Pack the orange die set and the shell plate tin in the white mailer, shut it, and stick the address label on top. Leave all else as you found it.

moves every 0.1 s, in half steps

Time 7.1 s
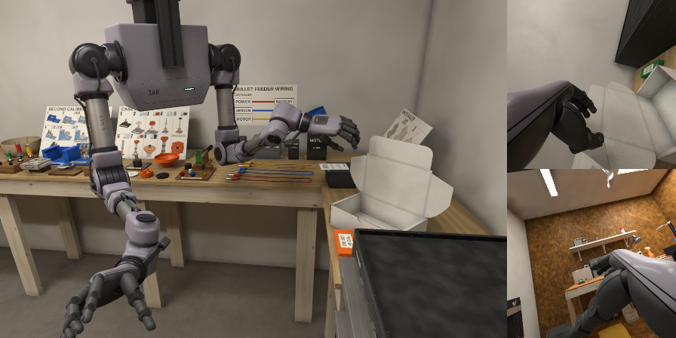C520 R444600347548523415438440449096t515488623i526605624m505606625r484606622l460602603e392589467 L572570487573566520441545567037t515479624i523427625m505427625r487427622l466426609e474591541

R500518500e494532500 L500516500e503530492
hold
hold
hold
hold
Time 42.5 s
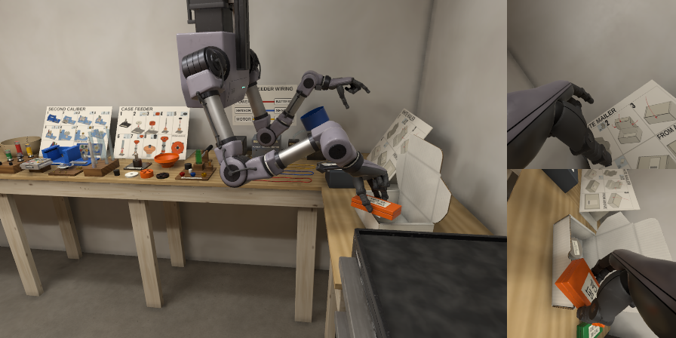C520 R586603453533588466570501572048t515513624i523576625m505576625r488543556l472540551e486587482 L613549599564576486426565516062t515506624i525401625m505457574r489460566l473462559e516592615

R539500515501450499500
R542498515501452499500
R541498514501452501500
R541500514501452501500
R541500514500454500500
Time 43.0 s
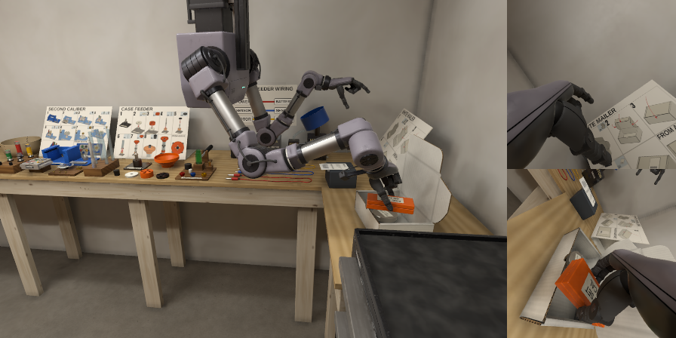C520 R598604457545588486530500596048t515513624i523576625m505576625r488543556l472540551e501577476 L613549599564576486426565516062t515506624i525401625m505457574r489460566l473462559e516592615

R538498514500456500500
R534496512500460500500
R525496509500470500500
R517498506500482500500
R507500502500492500500
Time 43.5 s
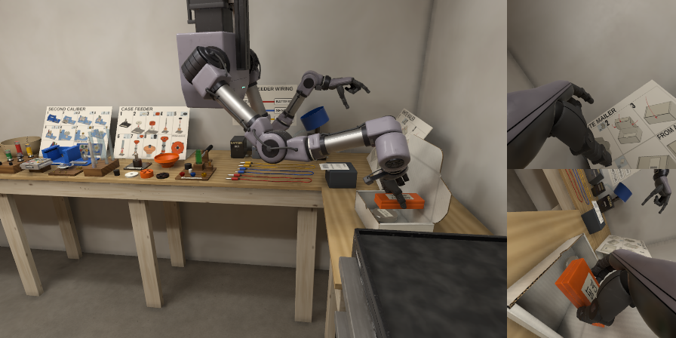C520 R605604461547588499502500600048t515513624i523576625m505576625r488543556l472540551e516566475 L613549600564576486426565516062t515506624i525401625m505457574r489460566l473462559e516592615

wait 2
R500496500
R500498500t503531493
R500506500
R500516500
R500528500
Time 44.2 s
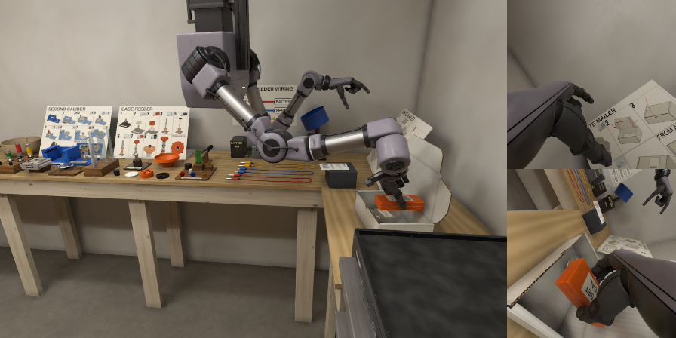C520 R605606461547588499501500600048t516513624i523576625m505576625r488543556l472540551e516565476 L613549599564576486426565516062t515506624i525401625m505457574r489460566l473462559e516592615

R500542500
R500550500
R500554500
R500556500
R500552500
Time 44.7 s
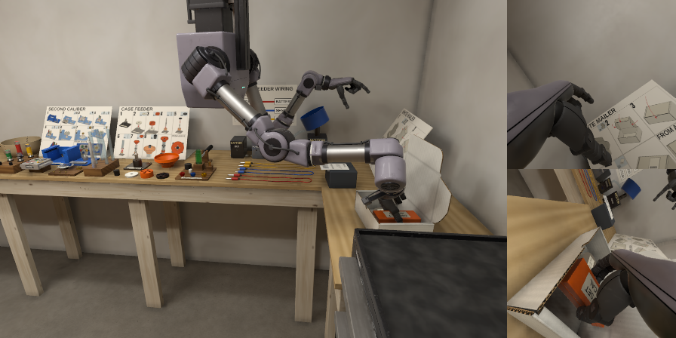C520 R605619461547588499501500600048t516513624i523576625m505576625r488543556l472540551e517565477 L613549599564576486426565516062t515506624i525401625m505457574r489460566l473462559e516592615

R500540500
R501528499
R501516499
R501508499t501523496i499488498m500488497
Rt500508499i500496499m500496499
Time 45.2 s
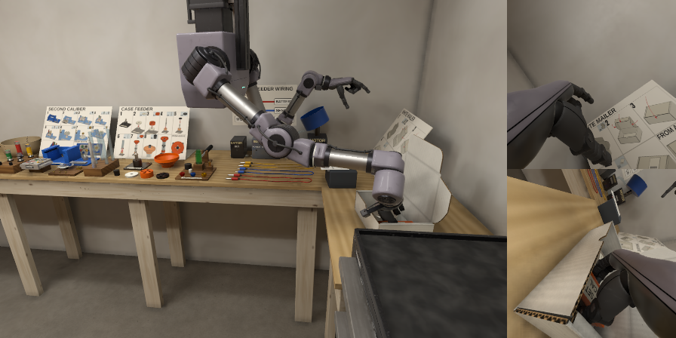C520 R605628461547588499501500600048t516513624i523576625m505576625r488543556l472540551e520562477 L613549599564576486426565516062t515506624i525401625m505457574r489460566l473462559e516592615

Rt500499500i500501500m500501500
hold
Ri500501500m500501500
Rt500499500
Rt500498500i500503500m500503500
Rt500495500i501507500m500508500r500499503l500499502
Ri501511500m500509500r500498506l500499504
Rt499498500i501510500m500506500r500498506l500499504
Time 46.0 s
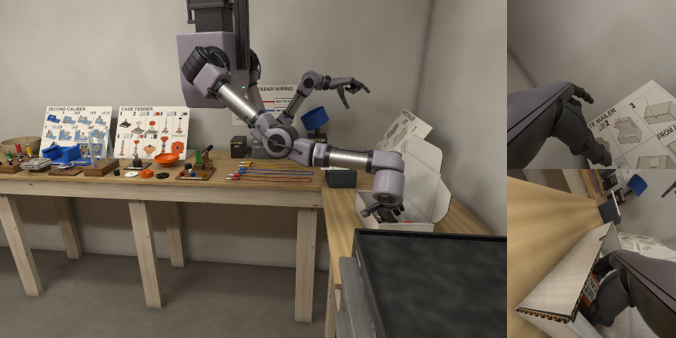C520 R605628461547588499501500600063t516506624i524584626m505584626r488541559l472539553e520562477 L613549599564576486426565516062t515506624i525401625m505457574r489460566l473462559e516592615

Ri501507500r500499506l500499505
Ri500504499l500499504
Rt500501500i500502499r500500503l500499504
Ri500500499
Ri500497501
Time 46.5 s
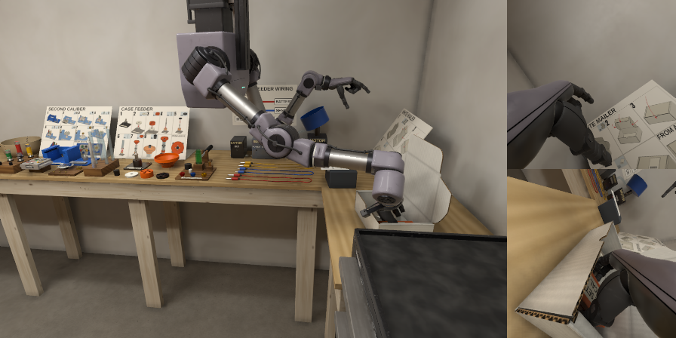C520 R605628461547588499501500600067t515507624i525591625m505587625r489540565l473538559e520562477 L613549599564576486426565516062t515506624i525401625m505457574r489460566l473462559e516592615

Ri500496501
hold
Ri500497500
Ri500497500 Li500499501m500500505r500500501
Lt501502500i500497500m500497521r500502513l500502506
Lt501505499i500495499m500477542r500489539l500499527
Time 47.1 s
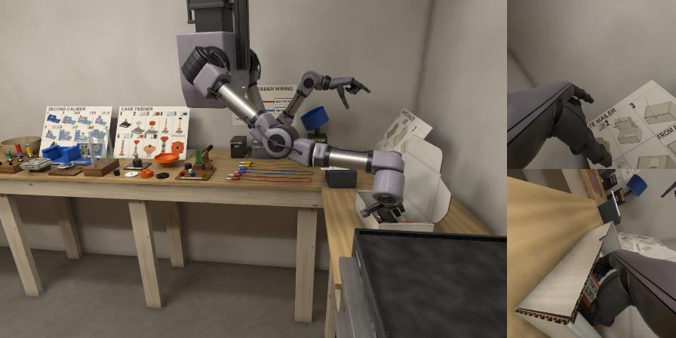C520 R605628461547588499501500600065t515507624i524587625m505587625r489540566l473538559e520562477 L613549599564576486426565516065t515508624i525399626m505456588r489462574l473464563e516592615

Ri500498500 Lt500505499i501495499m500445544r497453553l496475546
Lt500504499m500448528r495436540l489443539
Lm500465508r496453517l488441517
Lm500483500r498478500
Lr499489498l497485494
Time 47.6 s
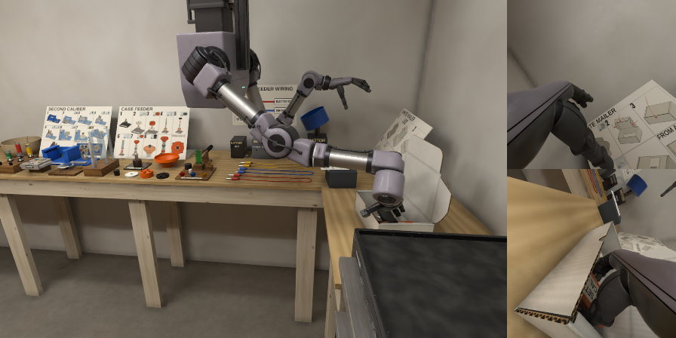C520 R605628461547588499501500600065t515507624i524586625m505587625r489540566l473538559e520562477 L613549599564576486426565516096t515512623i526396625m505397626r485400623l461403606e516592615

Lt500498501i500501501m500500499r500496498l499497499
R500496500 Lt500495501i500503500r500501499
R500488500 Lt500492502i500501500m500499500r500505500l501502501
R500474500i500501500 Lt500486503i500504501m500501501r500505500l501503502
R501458499t500501500i500501500m500499500 Lt500497500i500503500m500505500r500502500l500499500
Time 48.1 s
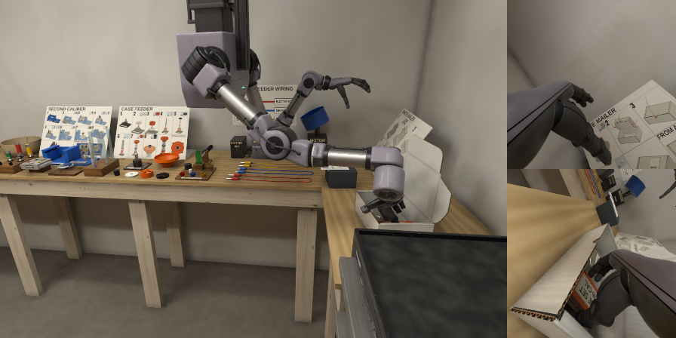C520 R605625461547588499502500600064t515507624i524585625m505587625r489540566l473538559e519564477 L613549599564576486426565516092t515504625i525399625m505396625r485401622l461403606e516592615

R500442500 Lt500498499i499507500m500510500r500504500l500501501
R500428503500502500500t500502500i500498500m500498500 Lt500497499i499508500m500511500r501506500l501504502
R498428513506506500500t500505500i500495500m500495500 Lt500494499i499509500m500511500r501509500l502507503
R496436525510512502500t500506500i499494500m500493500 Lt500494499i499510500m500511500r501510500l502508503
R493446542516520502500t500509500i499492500m500491500 Lt500493500i499510500m500511500r501511500l502509502
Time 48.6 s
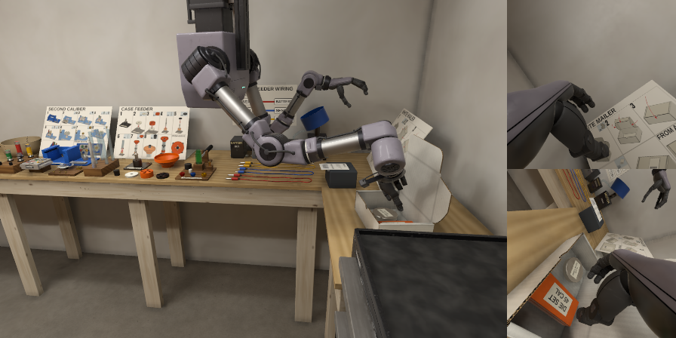C520 R605605465547589499509496600053t515512624i524581625m505580626r489540566l473538559e514568477 L613549599564576486426565516066t515496625i524414626m505415625r486413622l463411609e516592615

R488454558521528502500t500510500i499491500m500490500 Lt500491500i499510500m500511500r501511500l502510501
R481456567527534502500t500511500i499489500m500490500 Lt500490500i499510500m500511500r501511500l502510500
R480452569531538504500t500503500i500495500m500494500 Lt500490500i499511500m500505500r501511500l502510500
R483442563531540504500t500503500i500495500m500494500 Lt500490500i499511500m500505500r501511500l502510500
R489428555532538505500t500503500i499495500m500494500 Lt500490500i499506500m500506500r501511500l502510500
